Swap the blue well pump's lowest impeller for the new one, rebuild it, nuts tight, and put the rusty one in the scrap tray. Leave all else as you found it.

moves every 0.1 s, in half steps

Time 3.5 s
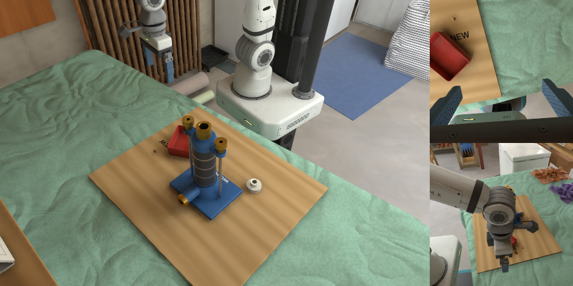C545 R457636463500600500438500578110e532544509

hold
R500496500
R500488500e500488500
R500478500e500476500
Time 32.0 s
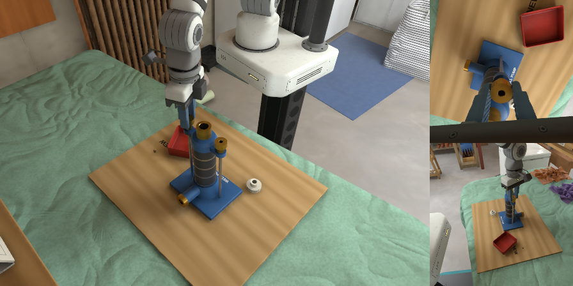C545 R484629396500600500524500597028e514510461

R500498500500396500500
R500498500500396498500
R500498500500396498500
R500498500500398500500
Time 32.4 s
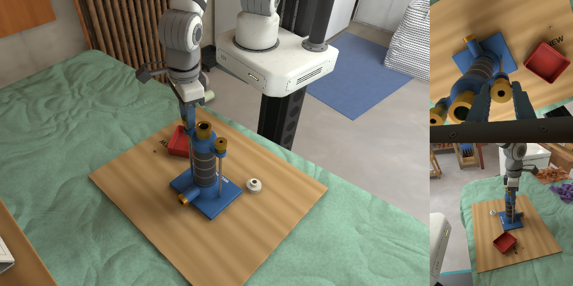C545 R484629396500600500448500586028e514510461

R500498500500398500500
R500498500500396500500
R500498500498396500500
R500498500500396500500
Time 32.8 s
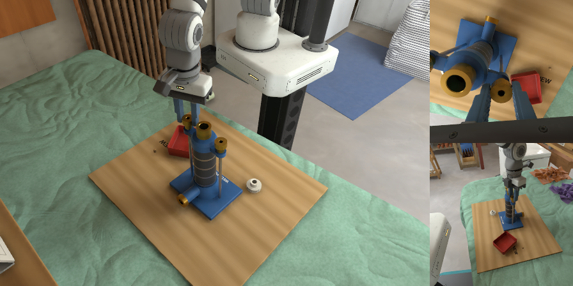C545 R484629396500600500403500525028e514510462

R502498500500396500500
R502498500500398498500
R502498500500398498500
R502498500500396500500
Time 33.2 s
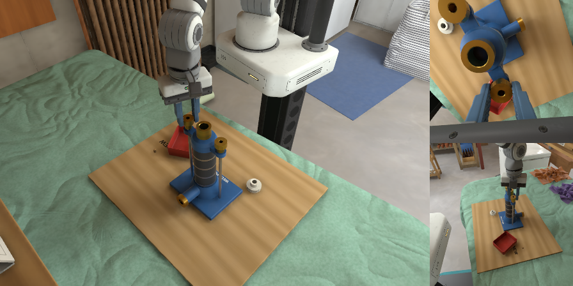C545 R484629396500600500413500450028e514510462

R502498500500396500500
R502498500500396498500
R502498500500398498500
R502498500500398500500
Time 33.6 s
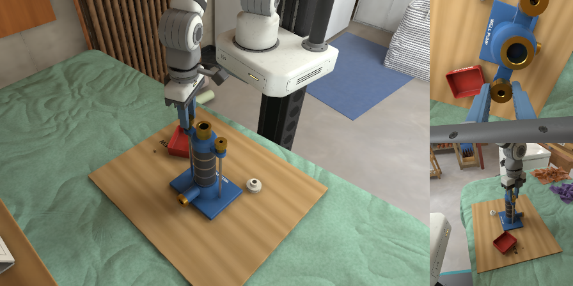C545 R484629396500600500474500404028e514510462

R502498500500396500500
R502498500500396498500
R502498500500404500500
R502498500500440500500
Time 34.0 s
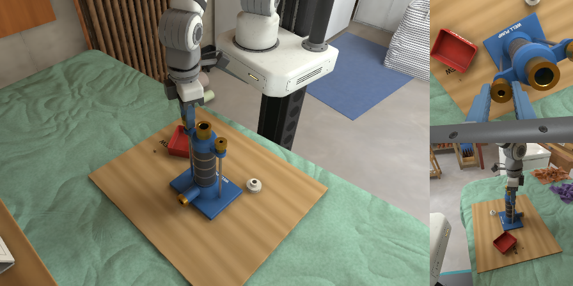C545 R484629396500600500547500412028e514510462

hold
hold
R502498500500500500500
R502498500500500500510
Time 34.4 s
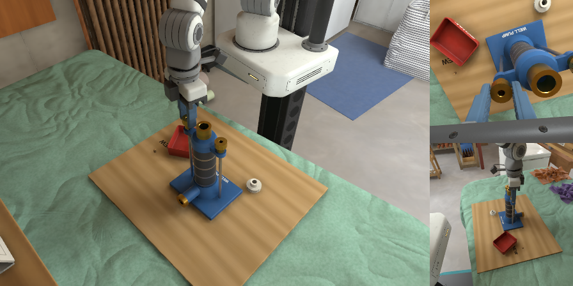C545 R484629396500600500556500417028e514510462

R502498500500506500507
R502498500500518500500
R500498502500552500500
R498500502500586500500
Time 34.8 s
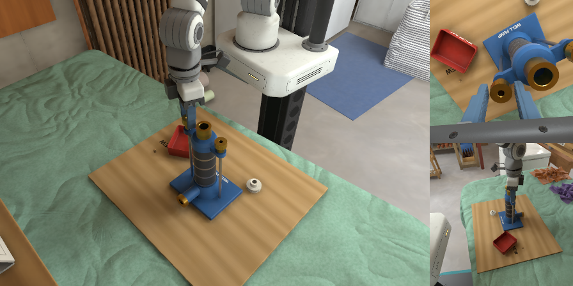C545 R484628396500600500531500405035e514510462

R500500500500600500500
R500500500500602500500
R500500500500604500500
R500500500500604500500
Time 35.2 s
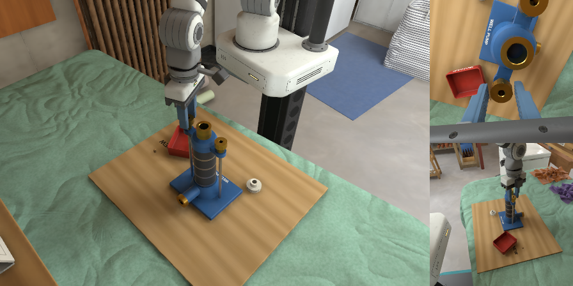C545 R484628396500600500455500410035e514510462

R500500500500602500500
R500500500500602500500
R500500502500604500500
R500500500500604500500
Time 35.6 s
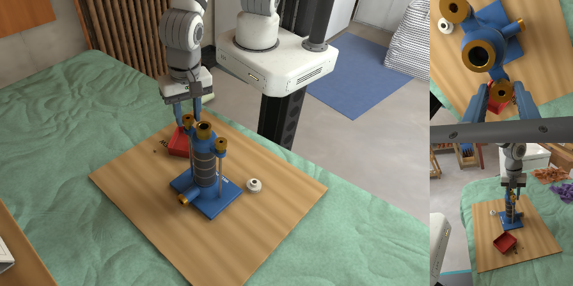C545 R484628396500600500405500467035e514510462

R500500500500602500500
R500500500500602500500
R500500500500604500500
R500500500500604500500
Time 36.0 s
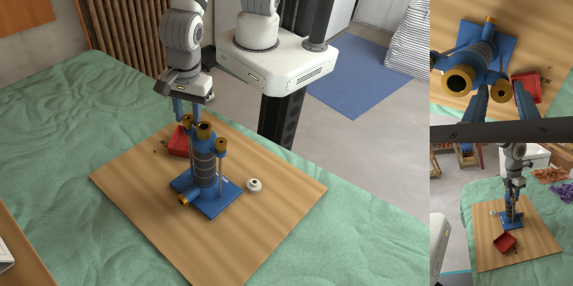C545 R484629396500600500410500543035e514510462

R500500500500602500500
R500500500500602500500
R500500502500604500500
R500500502500604500500
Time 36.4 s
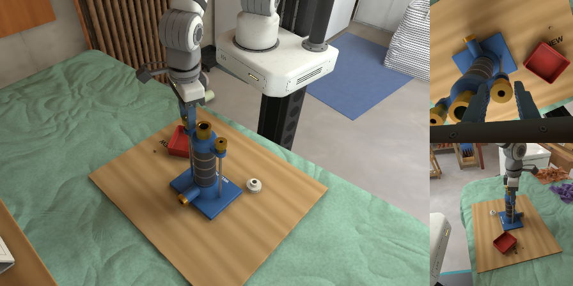C545 R484629396500600500466500594035e514510461

R500500500500602500500
R500500500500602500500
R500500500500604500500
R500498500500604500500
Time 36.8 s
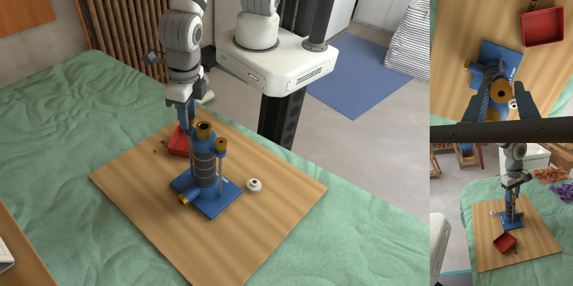C545 R484629396500600500542500591035e514510461

R500498500500602500500
R500500500500596500500
R500500500500560500500
hold
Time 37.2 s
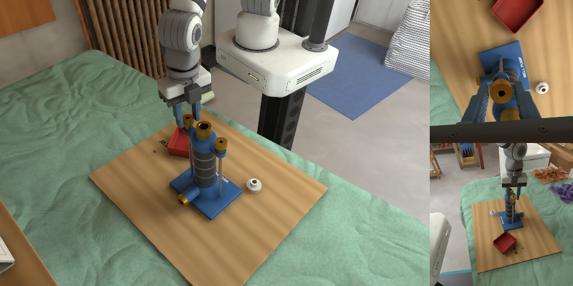C545 R484629396501600500583499556035e514510461

hold
R500500500500500502500
hold
hold
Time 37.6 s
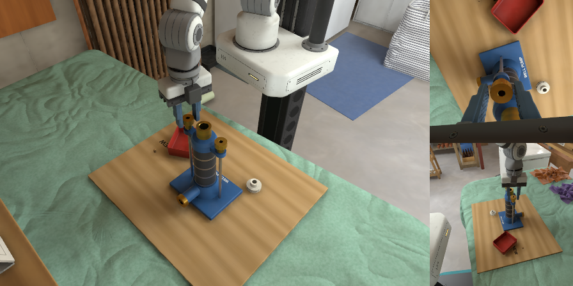C545 R484629396500600500583500555035e514510461

R502500500500494500465
R500500500500482498500
R500498500500450498500
R500498502498416500500
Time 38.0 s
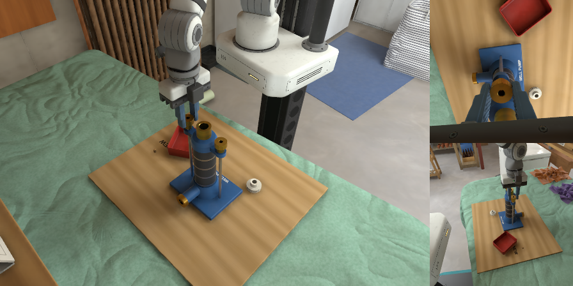C545 R484629396500600500565500576028e514510461

R500498502498400500500
R500498500500396500500
R500498500500396500500
R500498500500398500500
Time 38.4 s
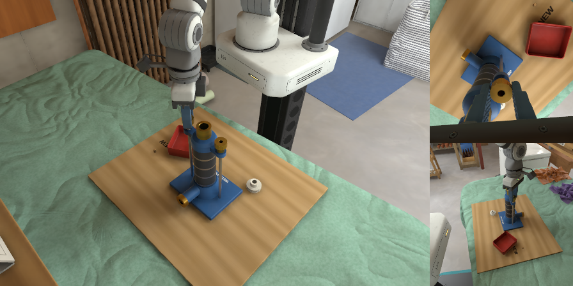C545 R484629396500600500494500600027e514510462

R500498500500398500500
R500498500500396500500
R500498500500396500500
R500498500500396500500
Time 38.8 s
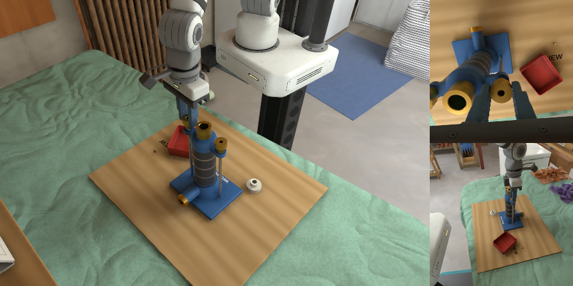C545 R484629396500600500426500567027e514510462

R500498500500398500500
R500498500500398500500
R500498500500396500500
R500498500500396500500
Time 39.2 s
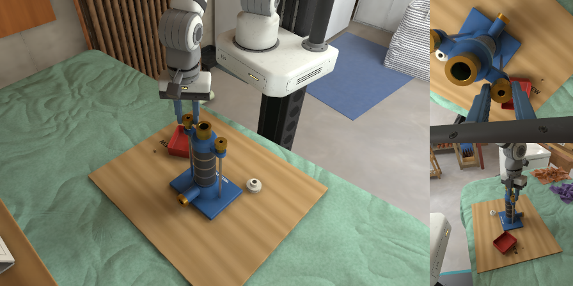C545 R484629396500600500400500495027e514510462

R502498500500398500500
R502498500500398500500
R502498500500396498500
R502498500500396498500
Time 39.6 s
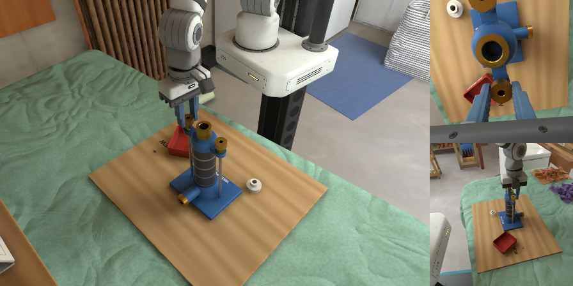C545 R484629396500600500432500427027e514510462

R502498500500396500500
R502496500500398500500
R502496500500398498500
R502496500500396498500
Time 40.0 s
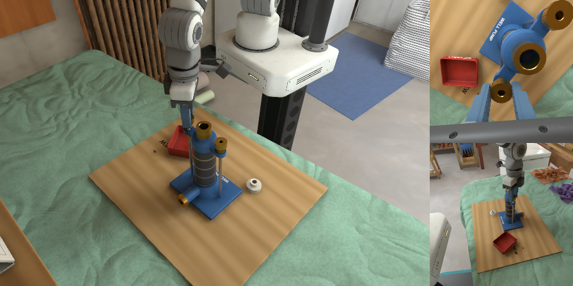C545 R484628396500600500503500400027e514510462

R502496500500396500500
R502496500500404500500
R500498500500440500500
hold
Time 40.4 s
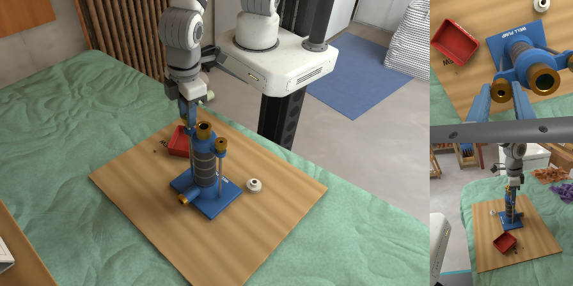C545 R484628396500600500555500417027e514510462

hold
hold
R500478502
R503460504500504500500
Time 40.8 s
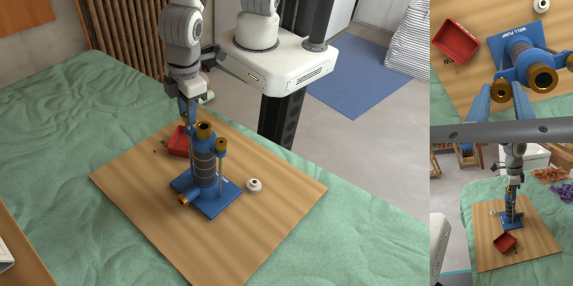C545 R484625396500600500555500416027e514509463

R512452513500522500500
R521458523500544500500
R534476540500566500500
R546498554500580500500
